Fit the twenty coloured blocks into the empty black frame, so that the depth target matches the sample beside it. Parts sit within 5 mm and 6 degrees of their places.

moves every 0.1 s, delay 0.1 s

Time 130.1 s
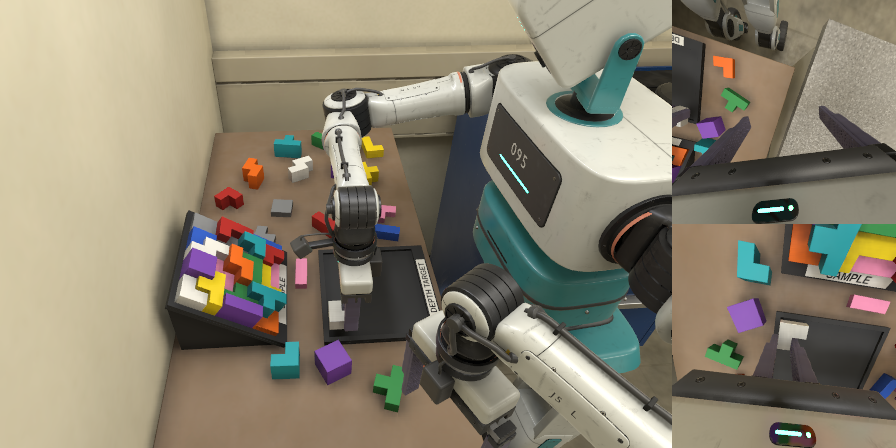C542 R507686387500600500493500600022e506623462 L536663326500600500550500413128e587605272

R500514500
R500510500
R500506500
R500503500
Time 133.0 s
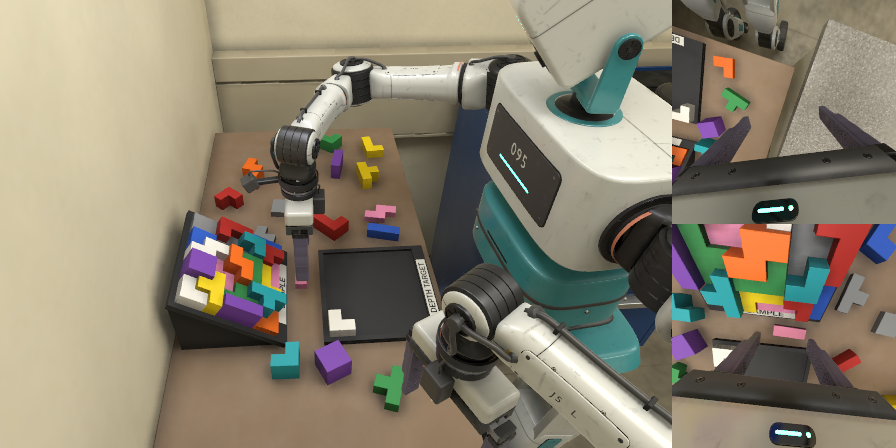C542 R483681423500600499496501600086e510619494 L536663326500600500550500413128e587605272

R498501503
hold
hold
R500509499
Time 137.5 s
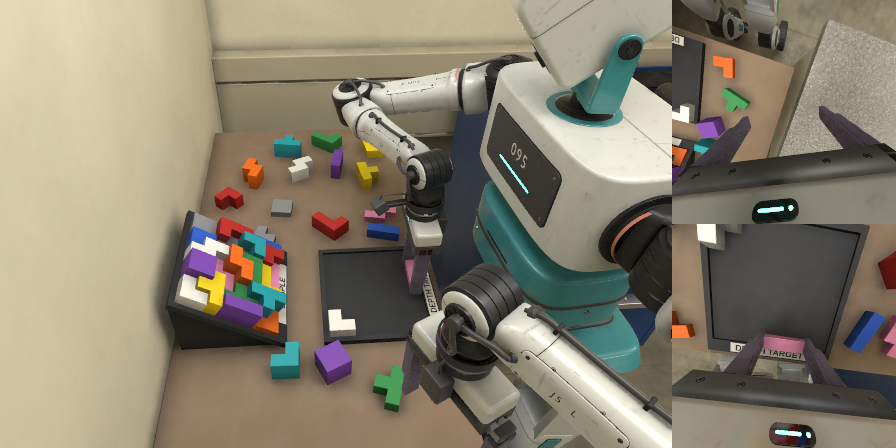C542 R540692420500600500493500600070e511630489 L536663326500600500550500413128e587605272

R500503500
hold
hold
R500500500500500500514
R500500500500500500509
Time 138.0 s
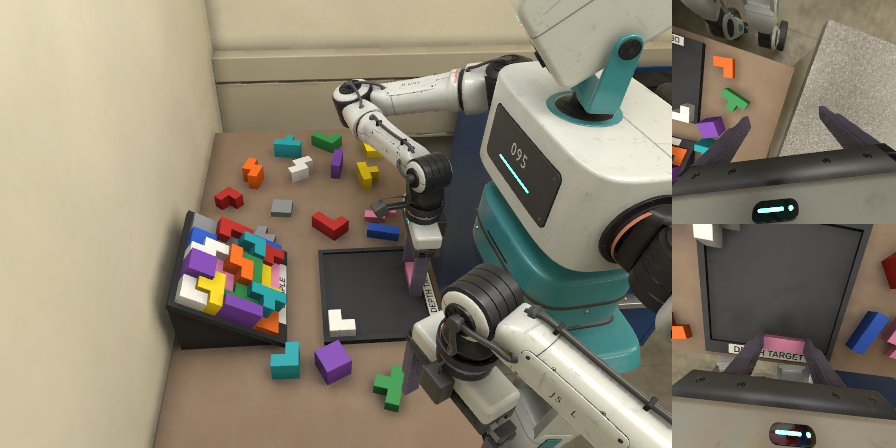C542 R540693420500600500493500600070e511631489 L536663326500600500550500413128e587605272

hold
hold
hold
hold
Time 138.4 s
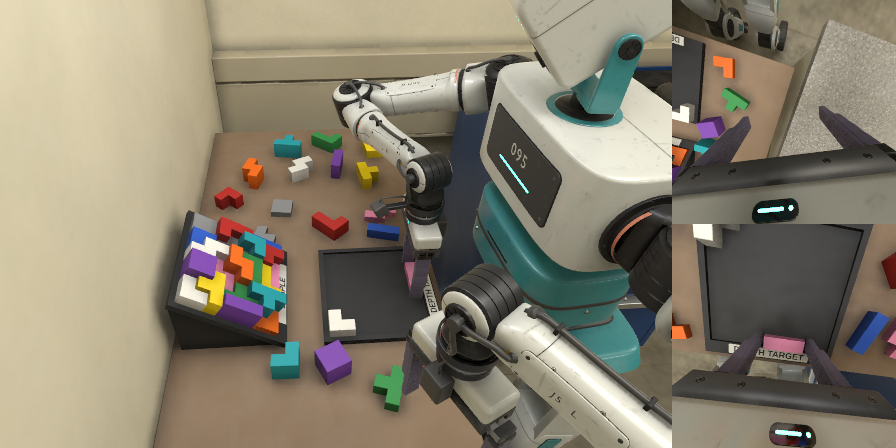C542 R540693420500600500493500600079e511631489 L536663326500600500550500413128e587605272

R500498500
R499489500
R496478502
R486473509500503500500
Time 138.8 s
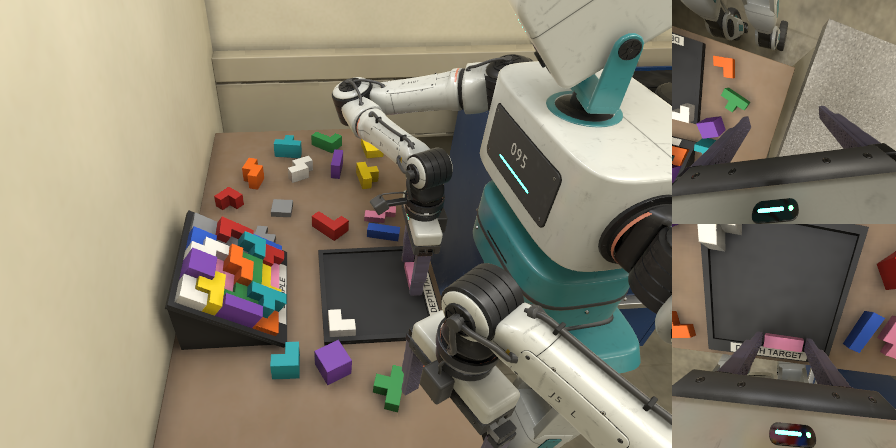C542 R539688420500600500493500600079e510628489 L536663326500600500550500413128e587605272

R476474518500506500486
R471483527500507499500
R472494535500509499464
R478499541501510500500
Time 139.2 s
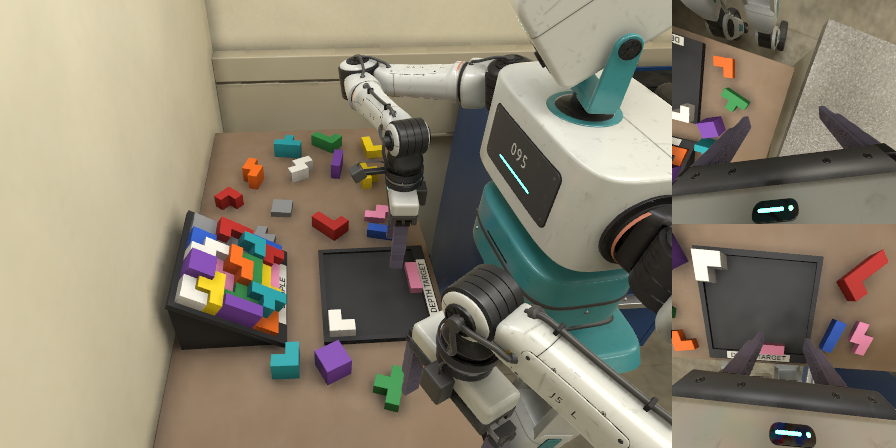C542 R527680432501600500504500600052e516621506 L536663326500600500550500413128e587605272

R486500543501509501487
R495501542500508501500
R501502538500507500500
R503502528501505500500
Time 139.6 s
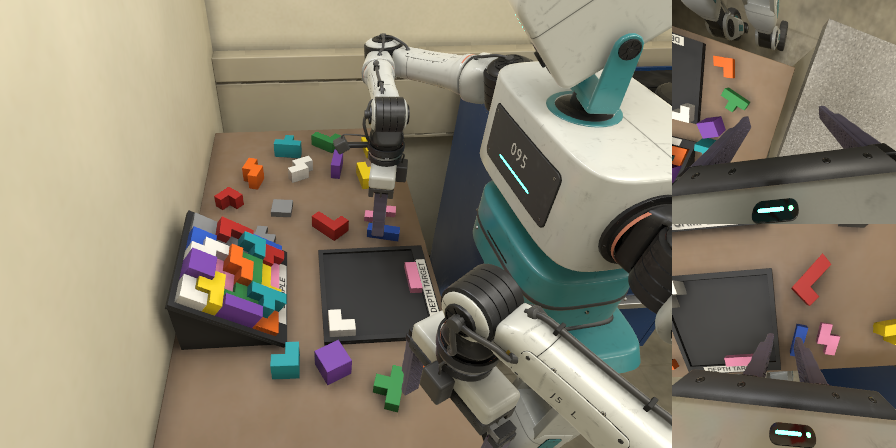C542 R524680450500600499517501599039e531618525 L536663327500600500550500413128e587605272

R503503517501503500500 L500500499
R502502508 L500500499
hold
hold
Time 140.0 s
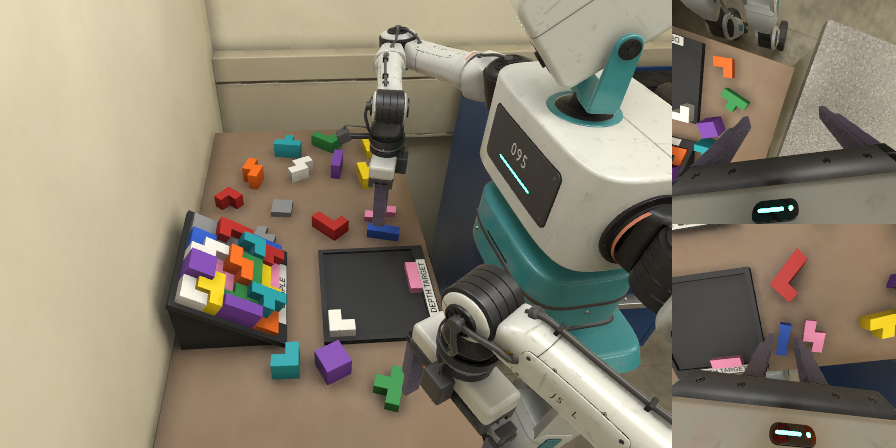C542 R525681455500600500519500598039e536617529 L536663326500600500550500413128e587605272

hold
R499508500
R499517500500501500500
R500521500
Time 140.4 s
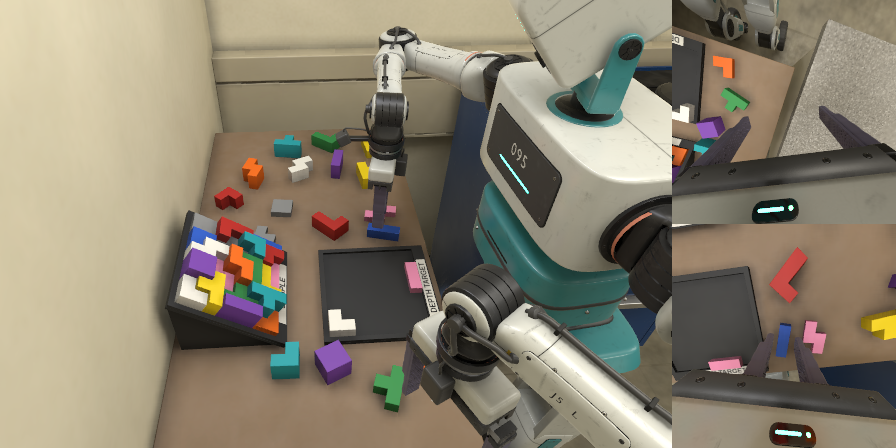C542 R524685455500600500520500598039e536619529 L536663326500600500550500413128e587605272

R500522500
R500517500
R500511500
R500505500
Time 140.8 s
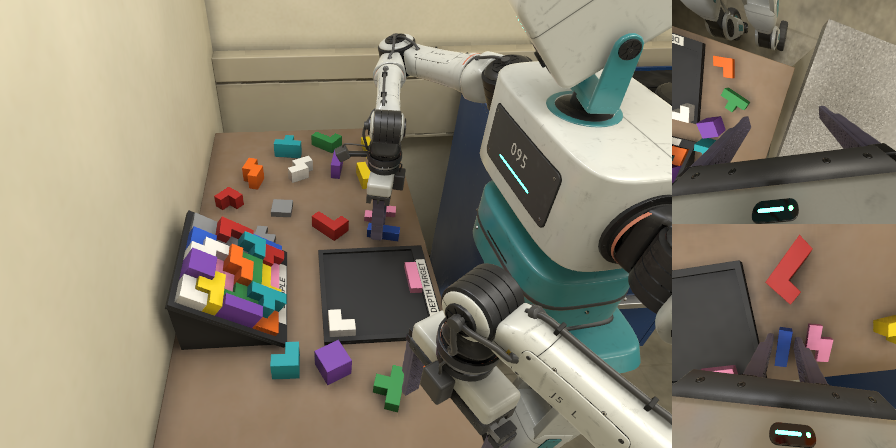C542 R524692455500600500520500598039e537622529 L536663326500600500550500413128e587605272

R500501500
hold
R500500500500500500476
hold
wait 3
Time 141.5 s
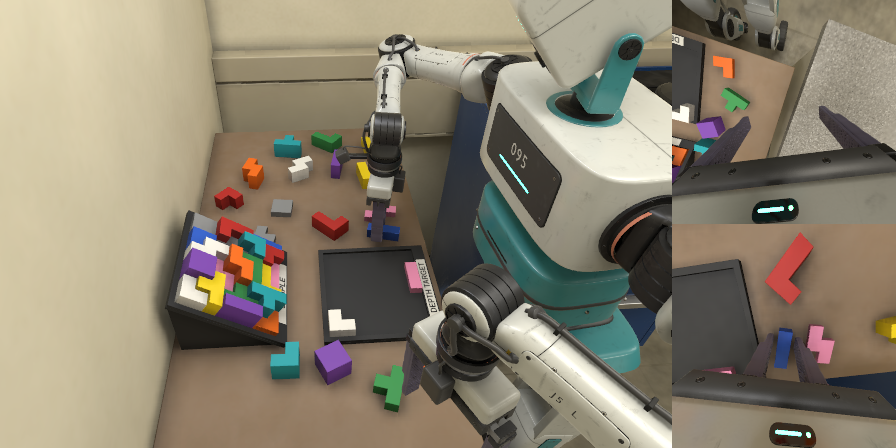C542 R524693455500600500520500598033e537622529 L536663326500600500550500413128e587605272

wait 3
R500500500500500500490
hold
hold
R500488499
R501477497500498500500
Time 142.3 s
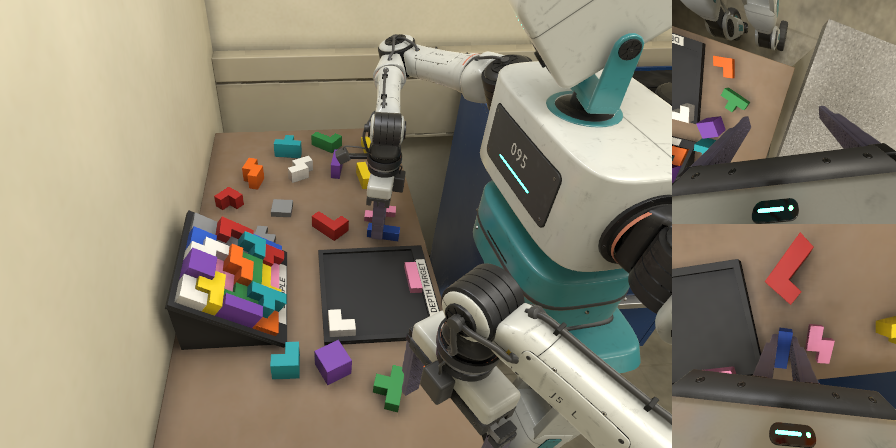C542 R524689454500600500520500598022e536621529 L536663326500600500550500413128e587605272

R503474491500495500500
R505476484500493500500
R507486477500490499500e475498478
R508496473500488499500e473501474
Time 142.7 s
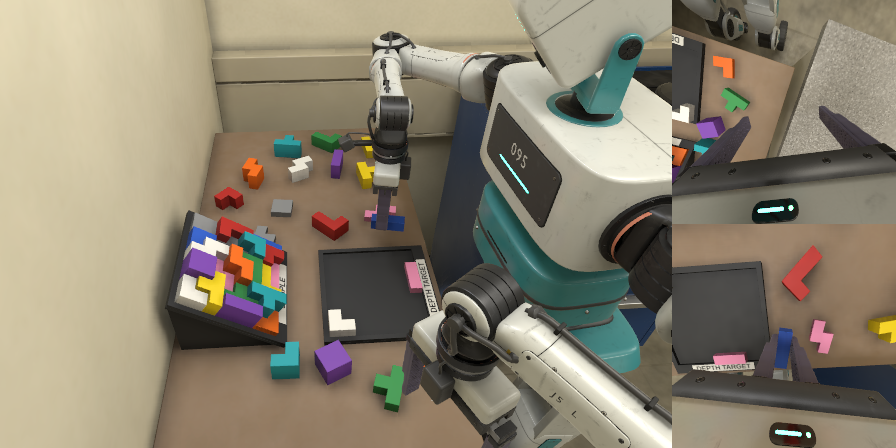C542 R527681448500600500509500600022e529619523 L536663326500600500550500413128e587605272

R508502474500489500500
R507505478500490500500
R505507484499493500500
R503507491499496500500
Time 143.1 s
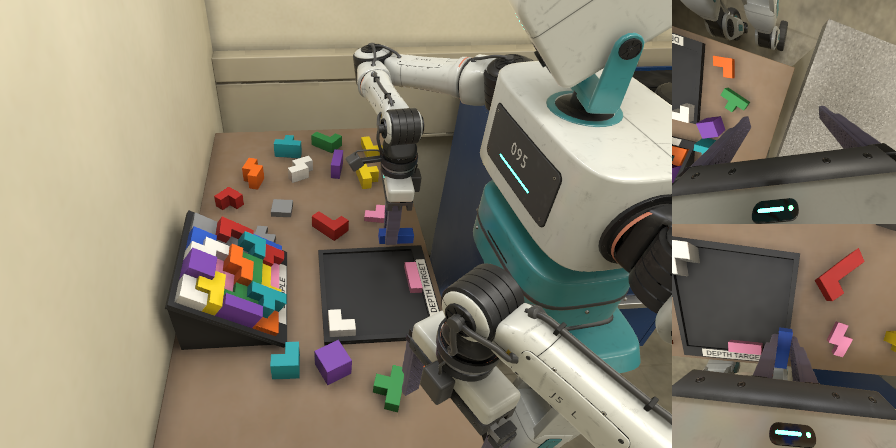C542 R530683438500600500494500600022e520622512 L536663326500600500550500413128e587605272

R501505496
R500503499
R500502500
hold
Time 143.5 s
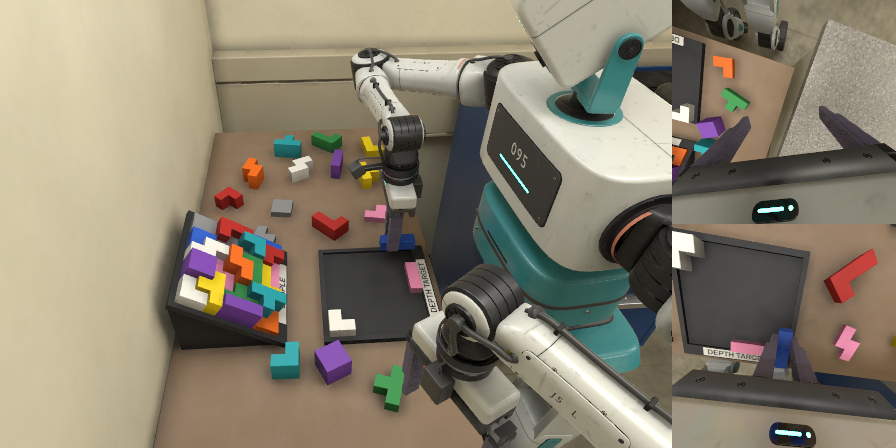C542 R530684437500600500493500600022e520623512 L536663326500600500550500413128e587605272

hold
hold
R500507500
R500515500
R500514500
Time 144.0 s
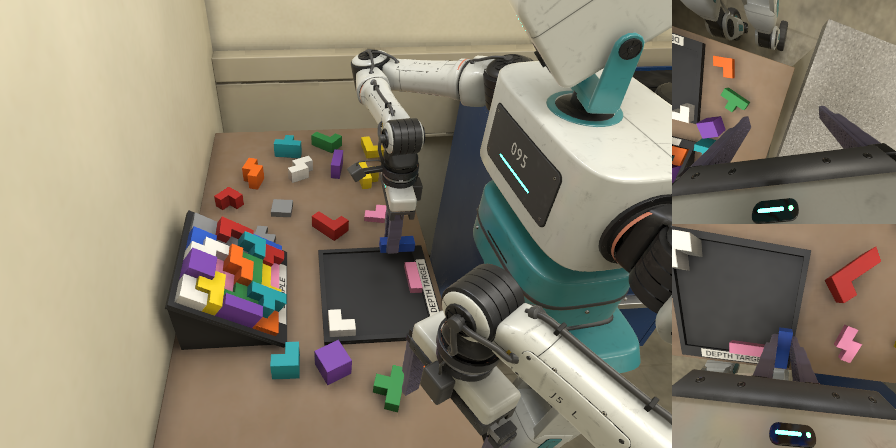C542 R530688437500600500493500600022e521625512 L536663326500600500550500413128e587605272

R500510500
R500506500
R500504500
hold
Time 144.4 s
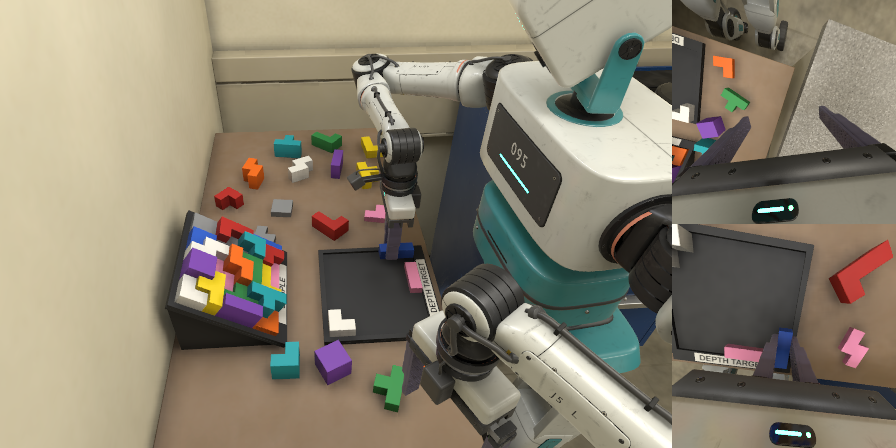C542 R530691437500600500493500600022e521627512 L536663326500600500550500413128e587605272

hold
R500500500500500500515
R500500500500500500509
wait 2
R500498500
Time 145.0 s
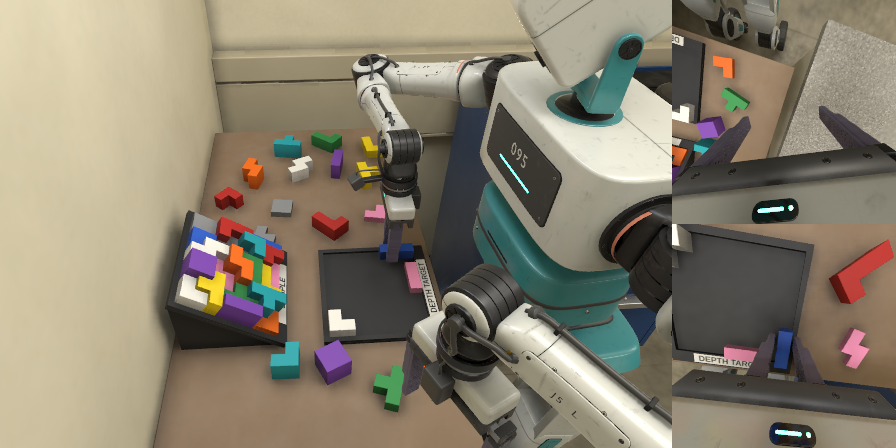C542 R530691437500600500493500600031e521627512 L536663326500600500550500413128e587605272

R500489501500501500500
R499478504500504500500
R496475512500511500500
R492478522500519500511
